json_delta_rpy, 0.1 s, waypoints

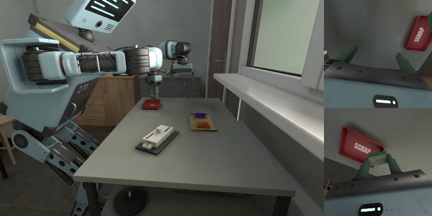R 446 108 87, -1 1 -100, 58 -82 -2, 49. L 620 185 140, -1 -2 -100, -98 22 0, 110. Base. Camera 518 -845 320, -2 95 -31, 100 2 -2

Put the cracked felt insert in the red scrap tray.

{"right": {"position": {"x": -0.4, "y": -0.8, "z": 0.4}, "rotation": {"roll": 0.0, "pitch": 0.2, "yaw": 0.8}, "grip": 0.41}, "left": {"position": {"x": -0.2, "y": -0.7, "z": 0.2}, "rotation": {"roll": 0.9, "pitch": 0.2, "yaw": 0.5}}, "base": {"forward": -1.9, "left": 29.7, "turn_left": 2.7}}
